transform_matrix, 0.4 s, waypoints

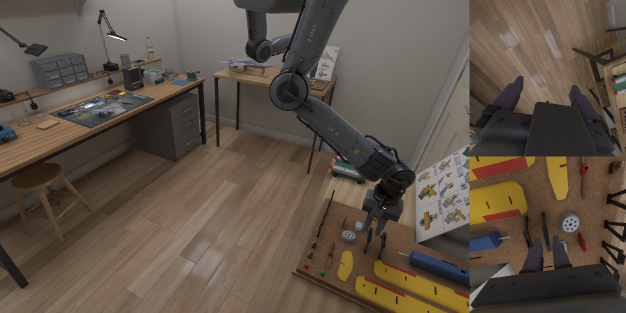R 149 -439 911, 0 0 -100, -61 79 0, 22. L 448 383 1144, 0 0 -100, 0 -100 0, 94. Base. Camera -464 -789 1534, 33 77 -55, 92 -38 1
right matrix: -0.792 -0.611 0.003 0.149 -0.611 0.792 0.004 -0.439 -0.004 0.002 -1.000 0.911; gripper: 0.022
left matrix: 1.000 0.000 0.000 0.448 0.000 -1.000 0.000 0.383 0.000 0.000 -1.000 1.144; gripper: 0.094
base: 0.000 0.000 0.000

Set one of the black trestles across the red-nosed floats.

right matrix: -0.791 -0.612 -0.003 0.150 -0.612 0.791 0.002 -0.440 0.001 0.003 -1.000 0.886
